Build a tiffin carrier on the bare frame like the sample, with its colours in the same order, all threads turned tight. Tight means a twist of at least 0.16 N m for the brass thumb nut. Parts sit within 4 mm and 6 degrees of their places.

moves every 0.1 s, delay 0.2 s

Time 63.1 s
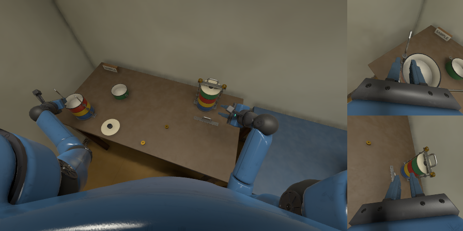C560 R556648340466566567528439574027e551652237 L328673374472560575594501535031e405637278

L536476529498507500500
L536479533498508501500
L537486536498507501500
L537492538499507501500
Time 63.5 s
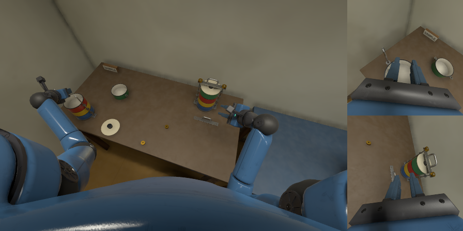C560 R556648340466566567528439574027e551652237 L342661384479563575596501527030e408637281

L538500537500506501500
L539507535500504501500
L540514531502503500500
L540519527503502499500
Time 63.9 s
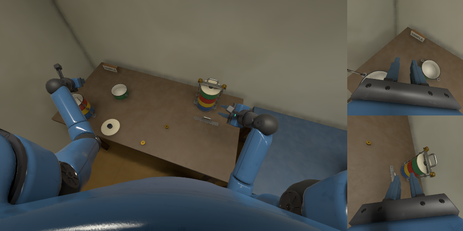C560 R556648340466566567528439574027e551652237 L359659400485564576598503517030e412634290

L538522522504501498500
L534522517504501498500
L526518511503501499500
L517511507503500500500
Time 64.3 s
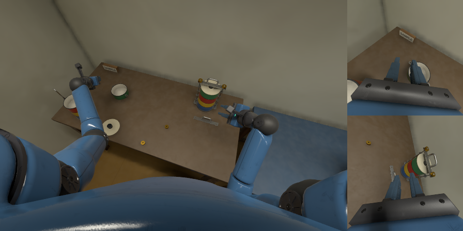C560 R556648340466566567528439574027e551652237 L376668411488560579599501515030e418634294

L508505503502500500500
hold
hold
hold
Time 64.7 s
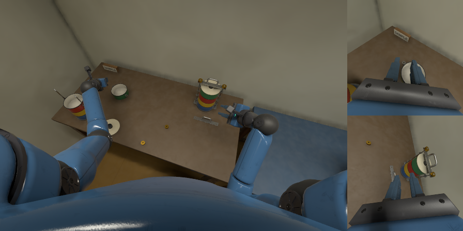C560 R556648340466566567528439574027e551652237 L382672414488558581599500514030e422635294

hold
hold
L499499500
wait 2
L500500500
hold
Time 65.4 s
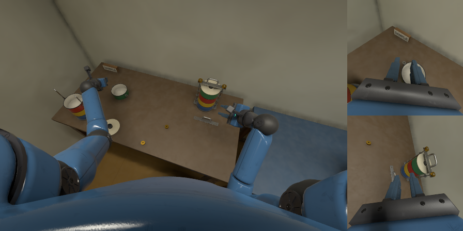C560 R556648340466566567528439574027e551652237 L382672414488558581599500514030e422635294

R500502500 L500502500
R500508500e500508500 L500508500e500508500
R500516500e500517501 L500515500e500517500
R500522500e500521499 L500522500e500521500
R500525500e499520497 L500526500e500520500
R500522500e499520498 L500523500e500520500
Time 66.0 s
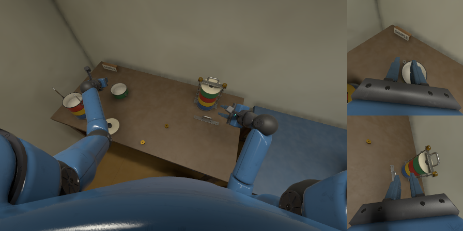C560 R556649340466566567528439574027e551652237 L382673414488558581599500514030e422635294

R500519500e500520500 L500519500e500520500
R500518499e500520501 L500517500e500520500
R500518499e500520501 L500517500e500520500
R500513500e501520504 L500513500e500520500
